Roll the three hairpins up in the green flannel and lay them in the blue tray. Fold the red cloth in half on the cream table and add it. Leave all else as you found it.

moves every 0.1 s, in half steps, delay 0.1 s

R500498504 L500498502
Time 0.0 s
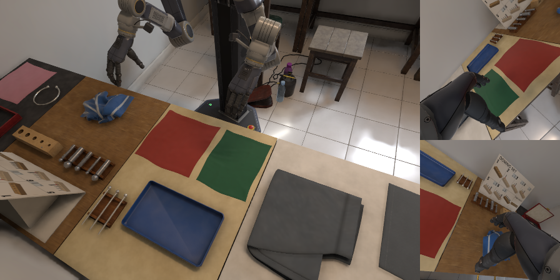C554 R409648438500600500435500424096t515488623i521606624m504606625r487607622l472604602e452652505 L508658404500600500565500576096t515512623i521394624m504394625r487393622l472396602e541664470

R500504504 L500504502
R500520502e500518500 L500518504e498518502
R500536502e500536500 L500534504e500536500
R500542502e500542498 L500540502e500544498
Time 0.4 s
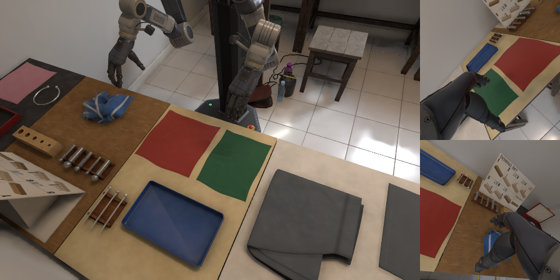C554 R409653438500600500435500424096t515488623i521606624m504606625r487607622l472604602e452656505 L508663404500600500565500576096t515512623i521394624m504394625r487393622l472396602e541669470

R498536502e500540498 L500538502e502540496
R498526504e500530496 L500526502e506530496
R500510504e500514496 L500510504e506514496
hold
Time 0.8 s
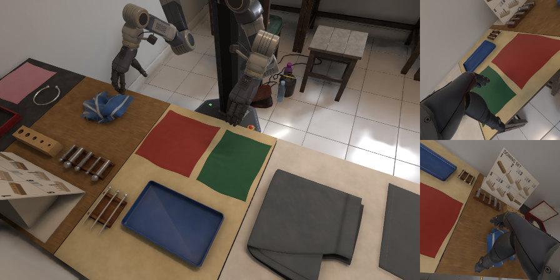C554 R409659438500600500435500424096t515488623i521606624m504606625r487607622l472604602e452663504 L508669404500600500565500576096t515512623i521394624m504394625r487393622l472396602e541675470

hold
hold
hold
E490498
E466491
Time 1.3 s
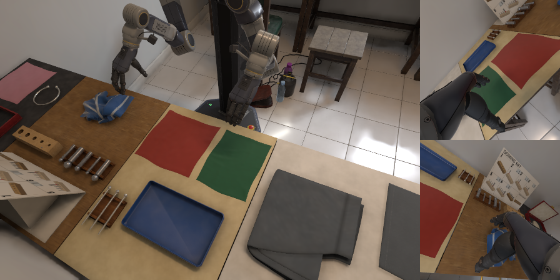C554 R409659438500600500435500424096t515488623i521606624m504606625r487607622l472604602e452663504 L508669404500600500565500576096t515512623i521394624m504394625r487393622l472396602e541675470

E432483
E401475
E382470
L499498502 E379469
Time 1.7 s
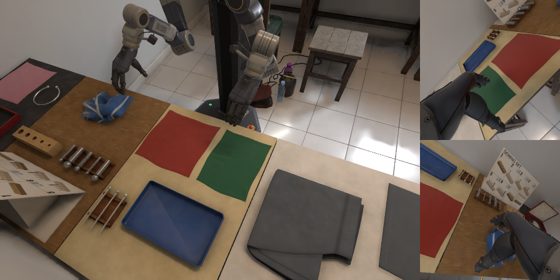C554 R409659438500600500435500424096t515488623i521606624m504606625r487607622l472604602e452663504 L508669404500600500565500576096t515512623i521394624m504394625r487393622l472396602e541675470

E393473
E422480
hold
hold
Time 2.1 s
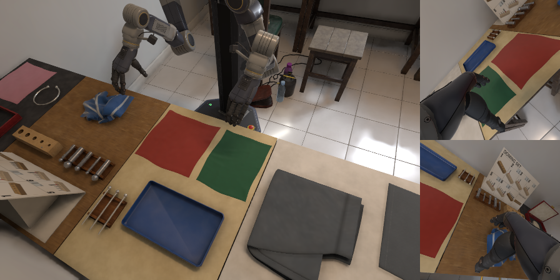C554 R409659438500600500435500424096t515488623i521606624m504606625r487607622l472604602e452663504 L508669404500600500565500576096t515512623i521394624m504394625r487393622l472396602e541675470

hold
hold
hold
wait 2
B501502502
